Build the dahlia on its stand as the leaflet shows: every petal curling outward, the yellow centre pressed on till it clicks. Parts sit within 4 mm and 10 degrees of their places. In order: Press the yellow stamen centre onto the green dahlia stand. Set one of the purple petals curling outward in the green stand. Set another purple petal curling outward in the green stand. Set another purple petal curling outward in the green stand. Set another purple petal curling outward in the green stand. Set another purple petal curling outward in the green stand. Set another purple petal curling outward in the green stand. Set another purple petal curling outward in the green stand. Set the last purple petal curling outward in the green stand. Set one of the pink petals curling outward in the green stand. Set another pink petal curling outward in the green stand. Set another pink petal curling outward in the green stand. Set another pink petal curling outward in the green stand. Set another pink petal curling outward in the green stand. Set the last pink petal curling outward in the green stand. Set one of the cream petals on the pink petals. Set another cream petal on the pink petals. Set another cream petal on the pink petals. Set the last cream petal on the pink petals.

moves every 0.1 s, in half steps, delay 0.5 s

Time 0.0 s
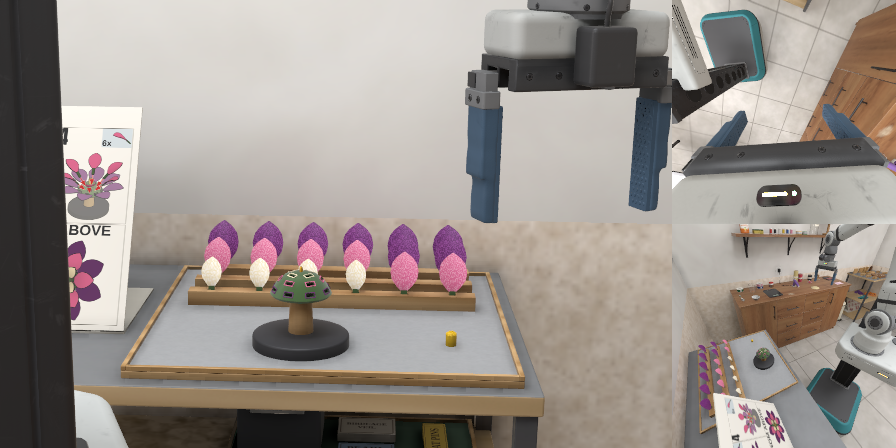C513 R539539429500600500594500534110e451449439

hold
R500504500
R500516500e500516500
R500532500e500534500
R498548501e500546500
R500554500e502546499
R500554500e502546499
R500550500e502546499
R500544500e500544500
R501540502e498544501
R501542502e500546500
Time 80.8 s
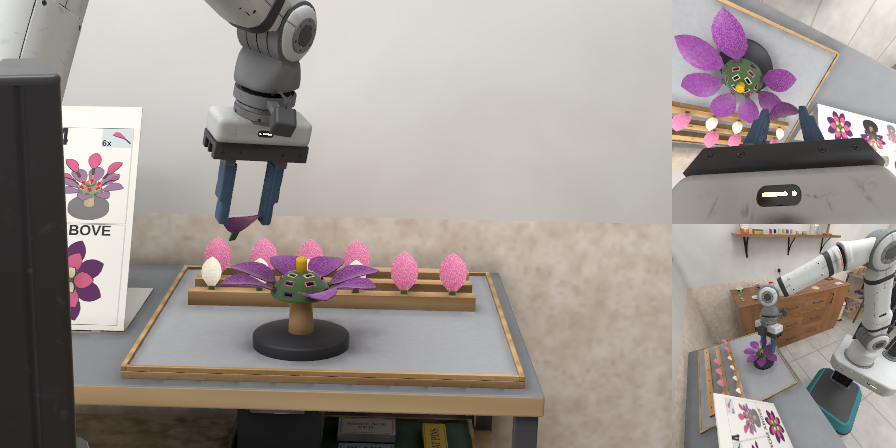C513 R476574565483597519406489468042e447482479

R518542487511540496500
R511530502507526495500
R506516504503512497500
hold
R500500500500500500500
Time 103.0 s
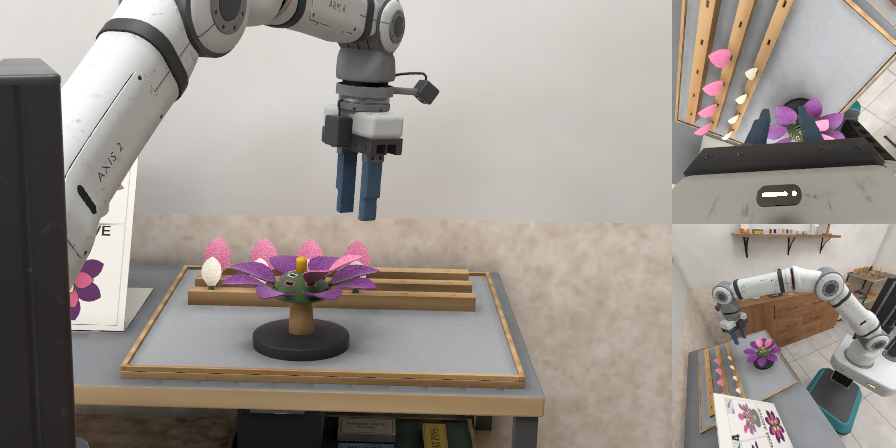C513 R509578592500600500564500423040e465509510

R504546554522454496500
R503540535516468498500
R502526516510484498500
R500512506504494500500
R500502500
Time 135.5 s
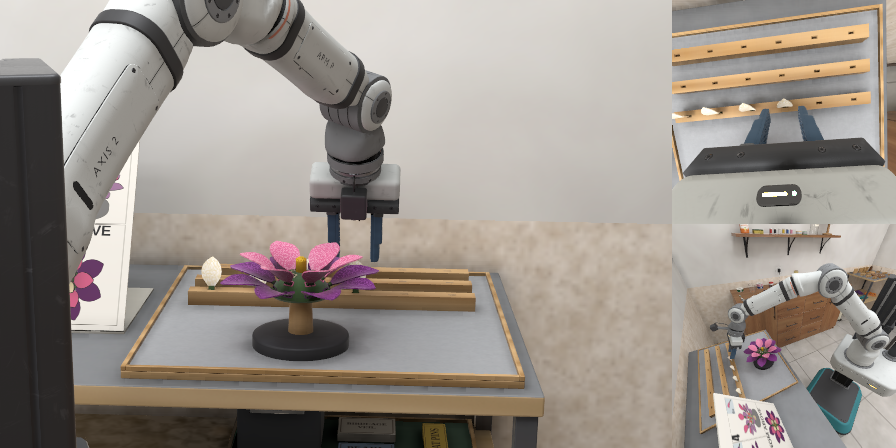C513 R509595604502593536600500493040e465506506

R500510504
hold
hold
hold
R499498498500500500486
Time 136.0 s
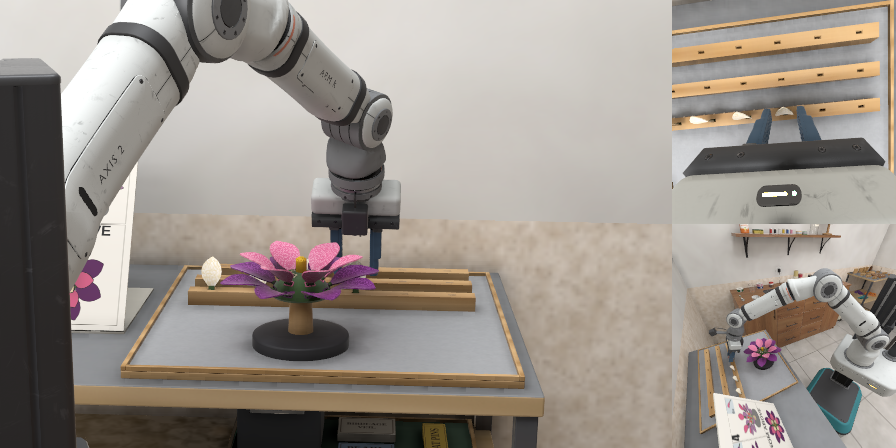C513 R510601607502593536600500493036e467510510

hold
R500500500
hold
hold
R500500500500500500496
R500490500
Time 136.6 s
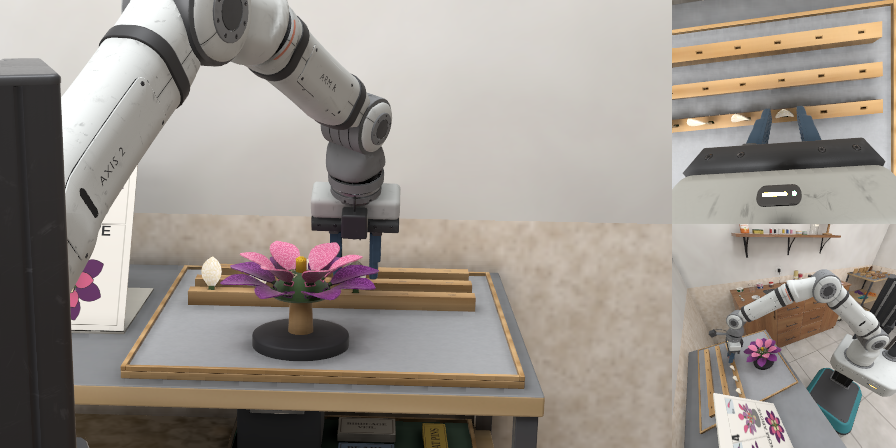C513 R510601607502593536600500493030e466510510

R500472500
R501450497500512500500
R500432494496534501500
R496424484493556503500
R495420474491574504500
R491426460489586504500
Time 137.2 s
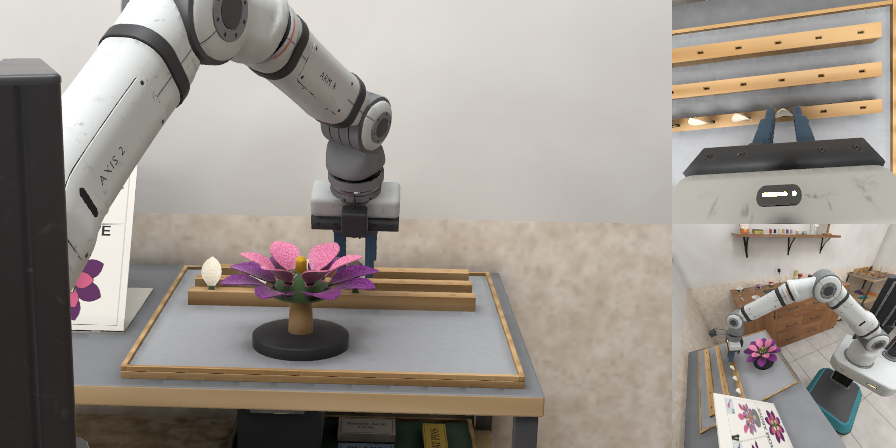C513 R509600607502593536600500493026e466510510

R490434450489590506500
R489448442490592508500
R488458436493594509500
R487468432493594511500
R486476428496594512500
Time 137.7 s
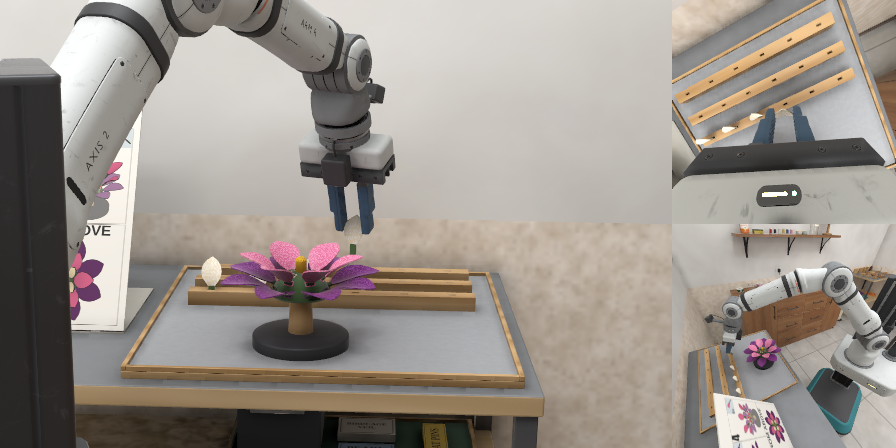C513 R509581602516595526585501447026e460502505

R485484427497592514500
R484490425499592513500
R482500424501592513500
R480510420502590512500
R480520426504582509500
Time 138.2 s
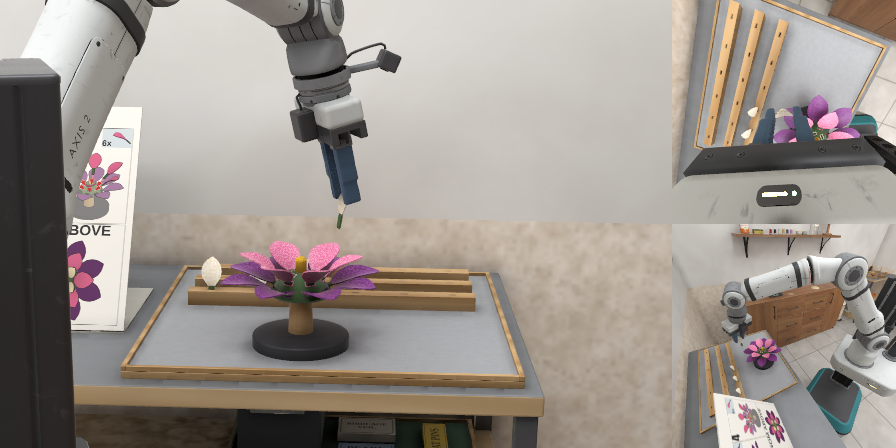C513 R506571588521598507529500404026e456497501

R482530436505570509500
R484536457504552505500
R489534476501536504500
R495524493501522502500
hold
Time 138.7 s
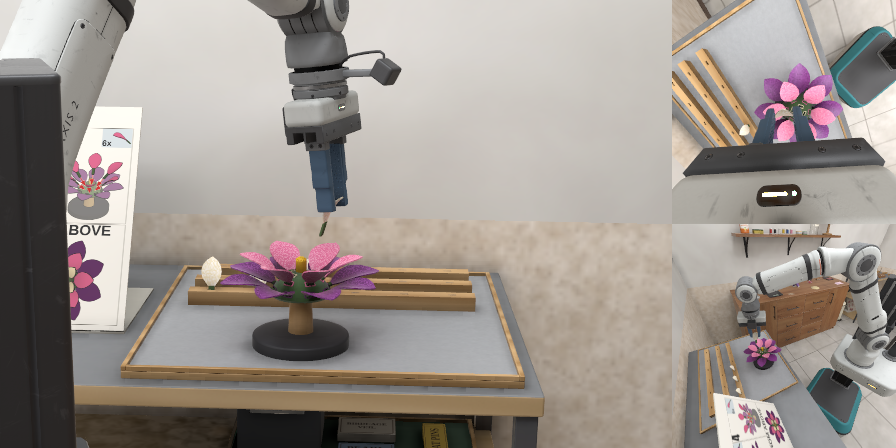C513 R501571569510599495453500412026e454490492

R500502500
hold
hold
R500500500
R498504501505502502500
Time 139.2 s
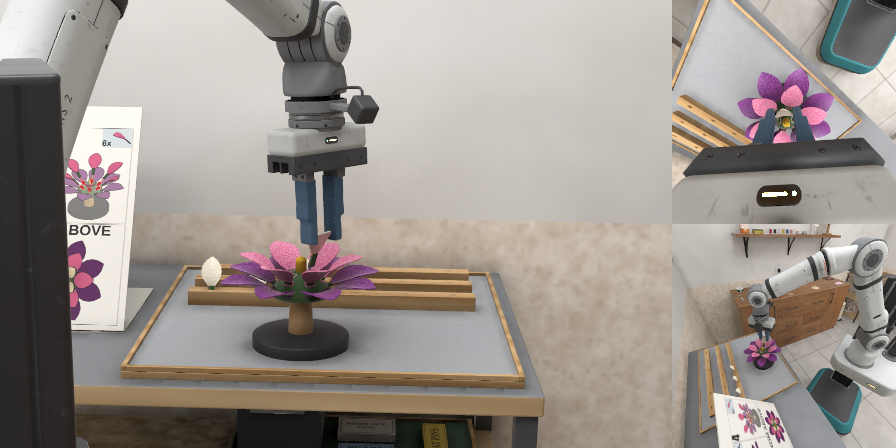C513 R498578561505600495424500435026e453487487

R498510501508504505500
R497510499508506505500
R498510501
R495512504
R495512504
R497512503
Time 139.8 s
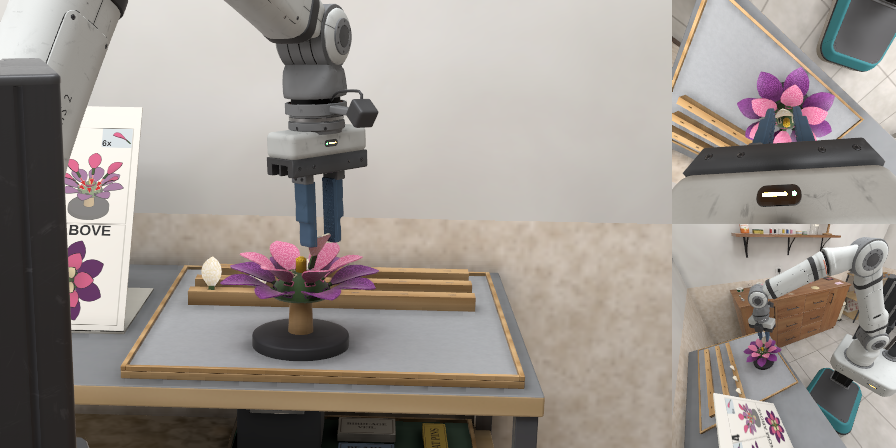C513 R498579561504600497424501435026e453487487

R499510503
R497510503
R497510503
R497510503
hold
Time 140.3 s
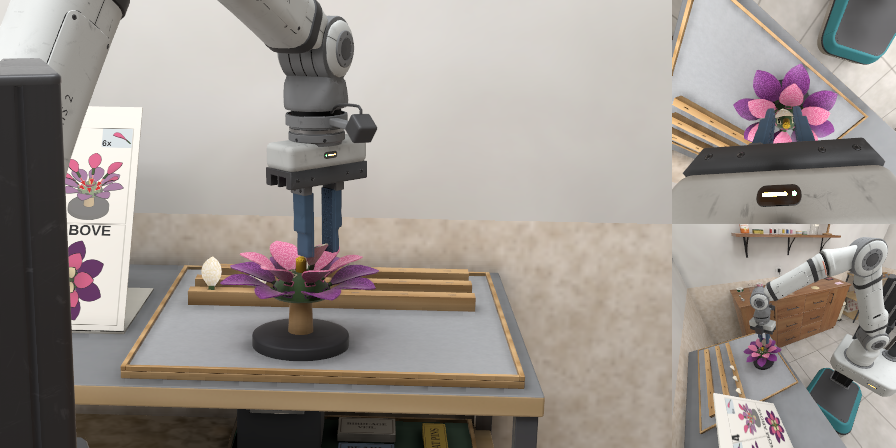C513 R497582562502600499423501437026e454487486

R500502500
hold
hold
R500500500500500500510
R500500500500500500505
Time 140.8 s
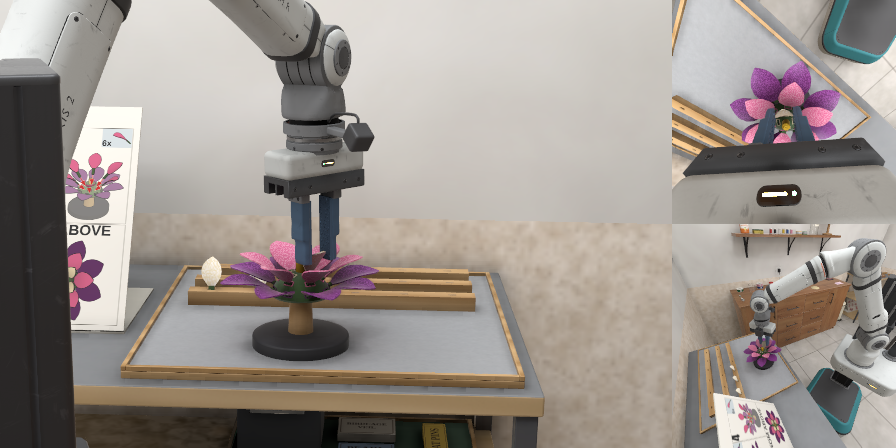C513 R497584563502600499423501437026e454488488

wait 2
R500494500
R500480500
R500464504499490498500
R499454513497470497500
R496456529495448493500
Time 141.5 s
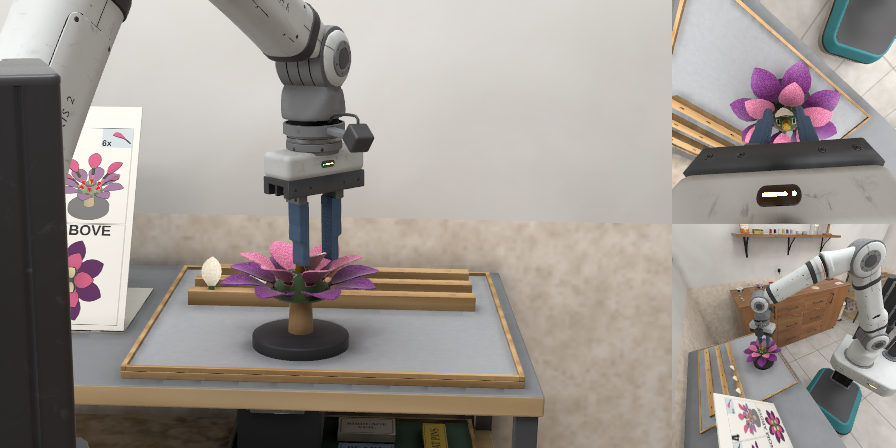C513 R497584563502600499423501437031e454488488

R495470549493428492500
R494486562494416489500
R493502567495410487500
R494510564497410486500
R494514558499410485500
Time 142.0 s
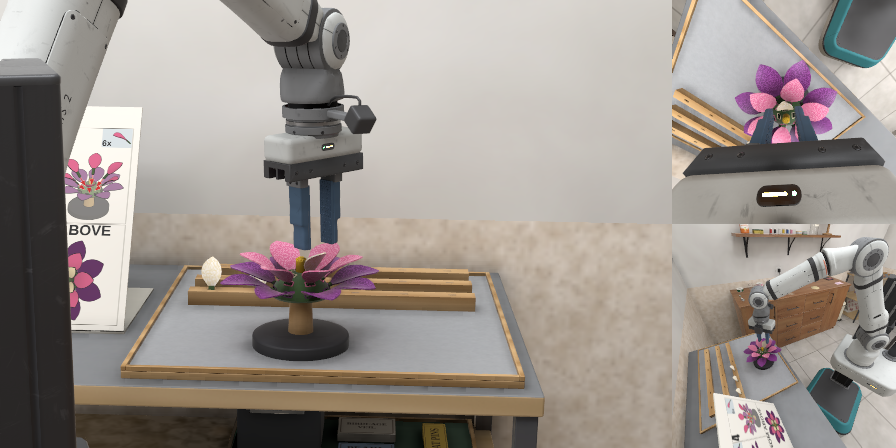C513 R497579564503600499428502430031e453487487

R496518557501408487500
R495520555504408488500
R495524555506408487500
R496530553508408488500
R496532551511410489500
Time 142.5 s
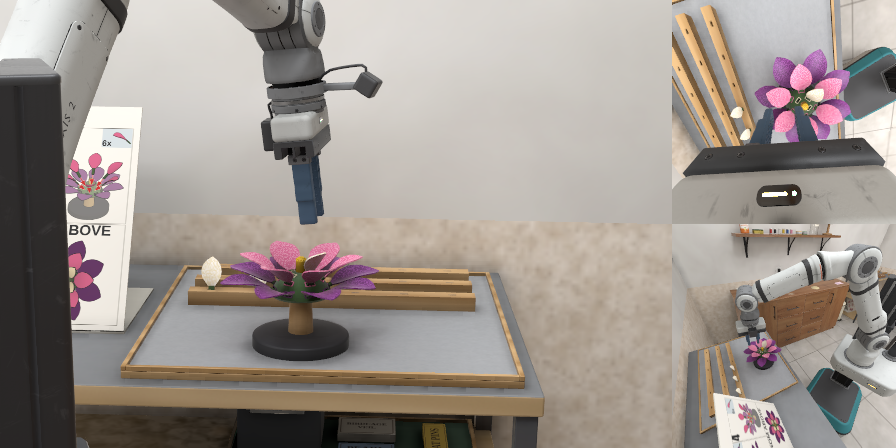C513 R495576579515599501498501400031e452492496

R498534550512410491500
R498538550510416492500
R498542546511426494500
R496540536509440496500
R498534524507454497500
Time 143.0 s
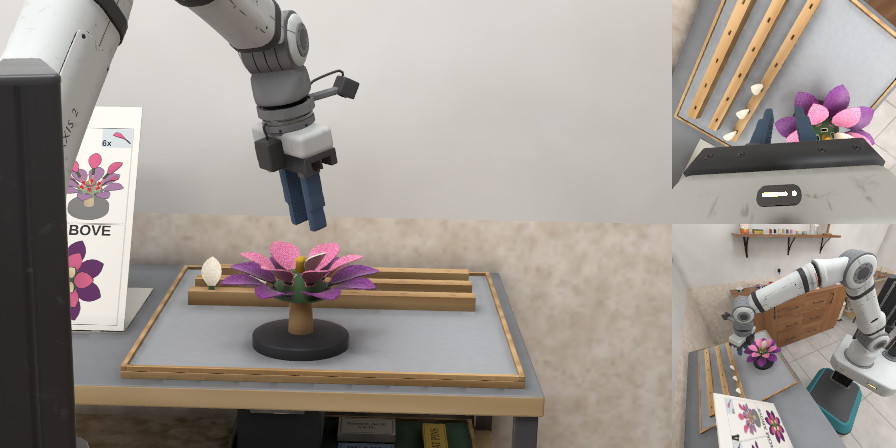C513 R494581592518597516564501423031e451494499

R501524515506470498500
R500512506
R500504500500496500500
hold
hold
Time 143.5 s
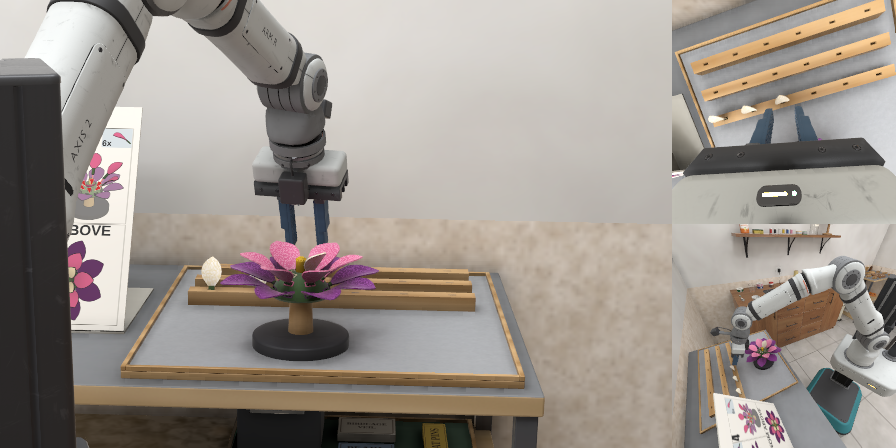C513 R493591603507594533598500480031e456499504

R499508503500500500506
R500518504
R499526509
R502526510
R499522509
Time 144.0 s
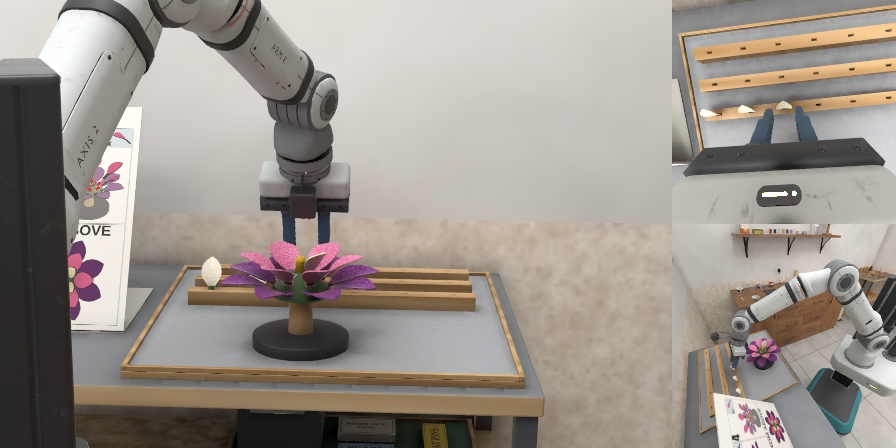C513 R494594605503593536600500493031e457501506

R500518506
R500508504
R501502502
hold
hold
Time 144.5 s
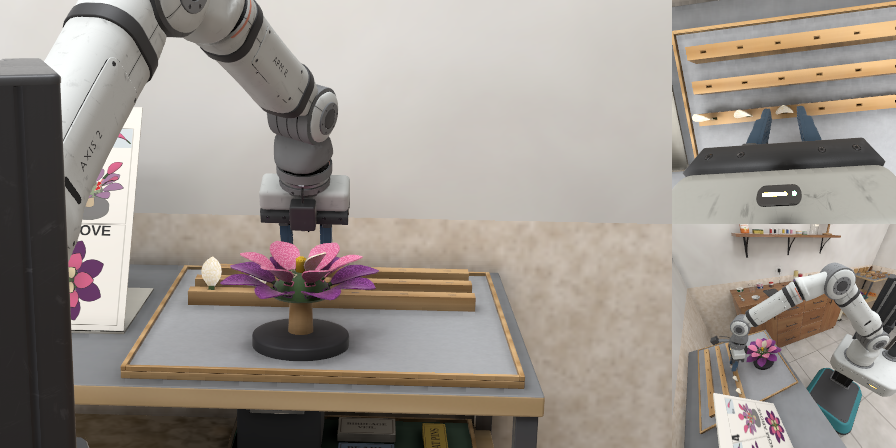C513 R494600607502593536600500493037e458504508

R500500500500500500485
hold
hold
hold
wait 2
R502488499
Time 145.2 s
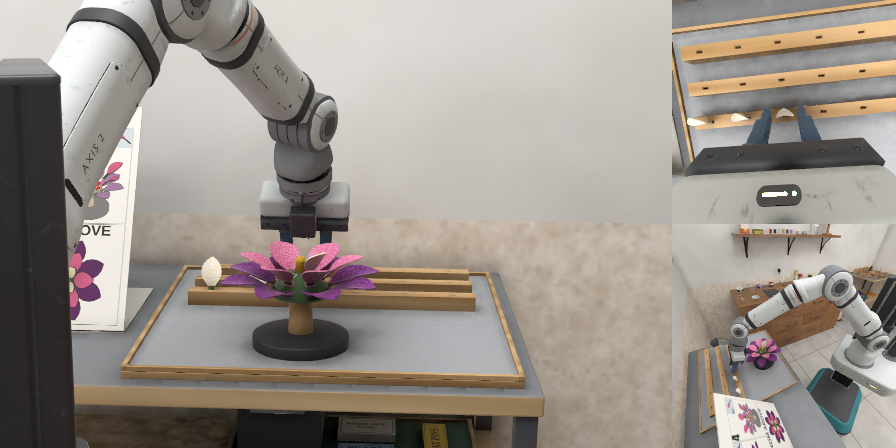C513 R494601608503593536600500493035e458505509

R502468499
R502442493498508501500
R503418484492522501500
R507404463484540504500
R514400437479556506500
R519416409476564509500
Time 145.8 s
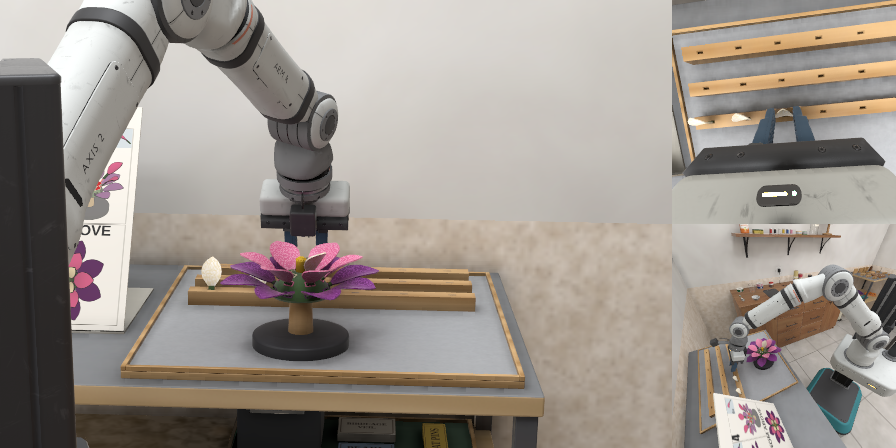C513 R494600608502593536600500493026e458505509

R523436391476566511500
R522468389479562512500
R517498397483552511500
R509524422486538509500
R501536452492524507500
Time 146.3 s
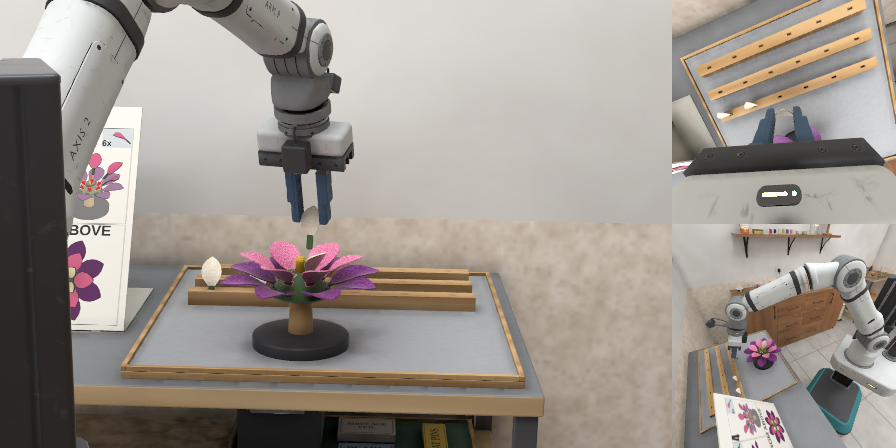C513 R496577596509597522591501459025e454496500

R499530479495512504500
hold
R499504498
R500500500501500502500
hold
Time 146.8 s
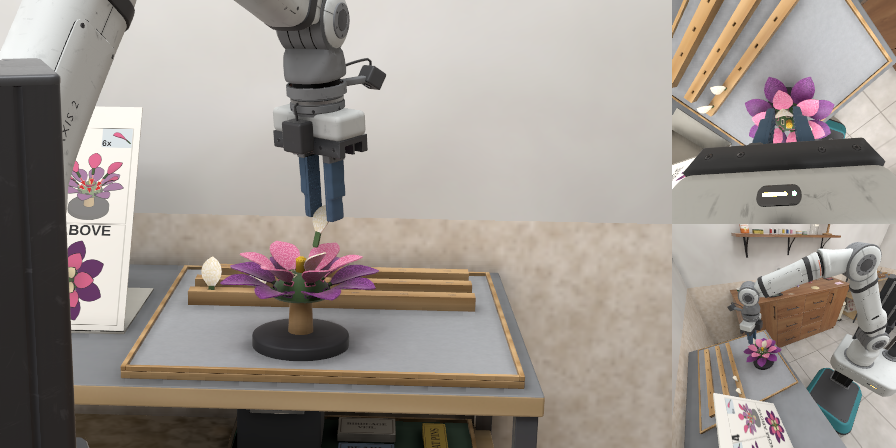C513 R499575575507600506569500427025e454490492

hold
hold
R499502498500502500500
R497508497
R496512495499502503500
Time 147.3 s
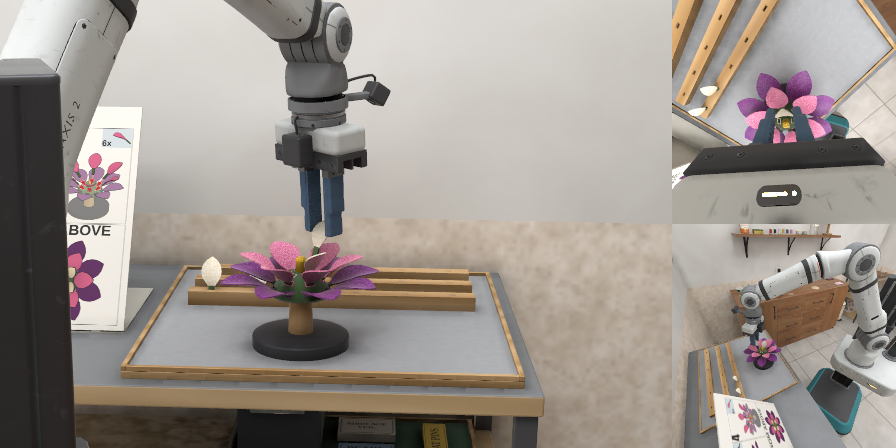C513 R499578574505600505566500425025e455490492

R497512497
R497510497
R497510497
R497510497
R497510497
R497512497
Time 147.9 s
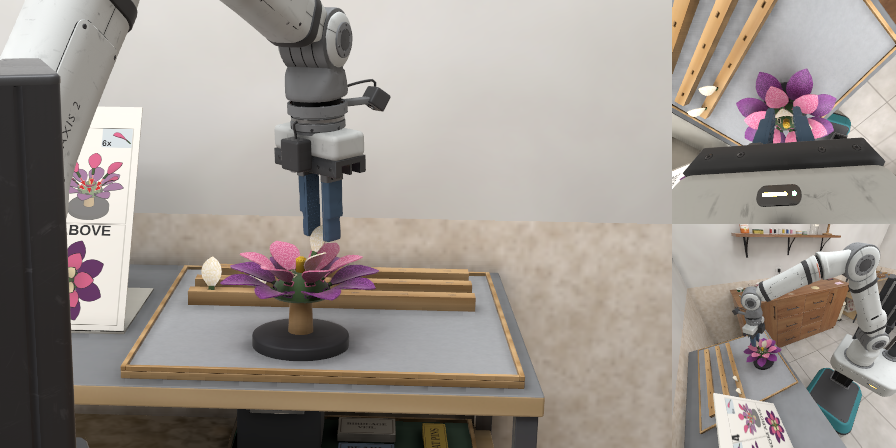C513 R498580573504600504565501424025e455490492

R497510497
R497510499
hold
hold
hold
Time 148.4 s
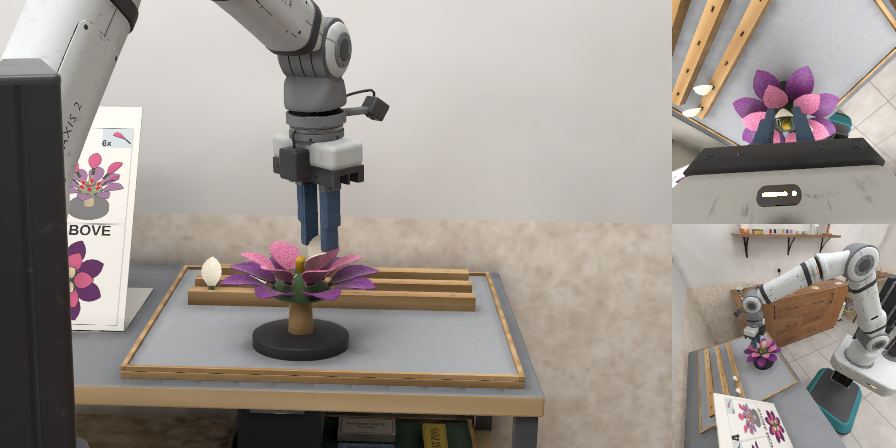C513 R498583572504600504565501424025e455490492

R500500500500500500510
R500500500500500500505
hold
hold
hold
hold
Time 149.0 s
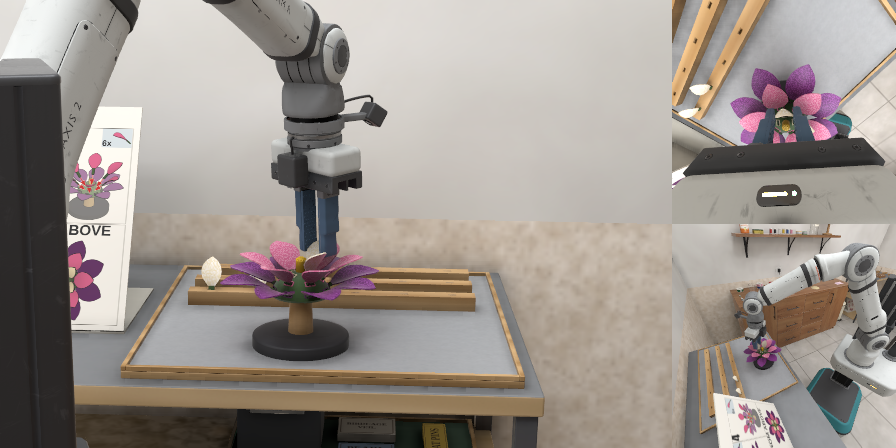C513 R497584572504600504565501424025e455491492

R499494498
R499476498
R492460507503494497500
R478448527506480493500
R463458555509464490500
